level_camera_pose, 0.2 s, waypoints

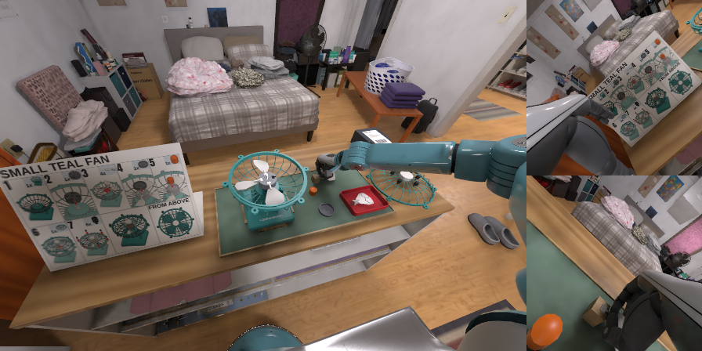R 235 514 499, -1 100 5, -25 -5 97, 0, tips 18 39 106, 19 54 108, 7 44 70. L -467 232 25, 0 100 0, 25 0 -97, 96, tips 15 12 123, 21 -106 124, 4 -106 125. Base. Head -14 46. Camera 549, 0 72 70, 100 0 0
R559629375499600505475495597000t500500500i500500500m500500500 L383558256500600500525500403096t500500500i500500500m500500500 B500500500 E500500

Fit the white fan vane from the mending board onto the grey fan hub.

R559626375499600504475496597001t501506497i501494497m500500497
